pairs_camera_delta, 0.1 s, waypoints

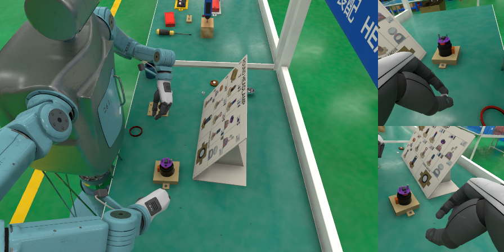R -107 206 781, -26 28 92, 85 -39 36, 12, tips 16 28 124, 15 66 125, 6 43 74. L -130 -43 1130, -42 77 47, -55 -63 55, 0, tips 15 -39 124, 16 -59 126, 7 -45 64. Base. Camera 904, 1 -67 -75

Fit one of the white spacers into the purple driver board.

R: position x=+0 y=+0 z=+0 rotation rx=-0.3 ry=+0.3 rz=-0.6 grip=+1 thumb thumb_x=+0 thumb_y=+0 thumb_z=+0 index index_x=+0 index_y=+0 index_z=+0 middle middle_x=+0 middle_y=+1 middle_z=+0 | L: position x=+15 y=+49 z=-64 rotation rx=-0.5 ry=+5.4 rz=+5.5 grip=+1 thumb thumb_x=+1 thumb_y=-7 thumb_z=-3 index index_x=+1 index_y=+8 index_z=-3 middle middle_x=+0 middle_y=+0 middle_z=+0 | base forward=+0 left=+0 turn_left=+0.0
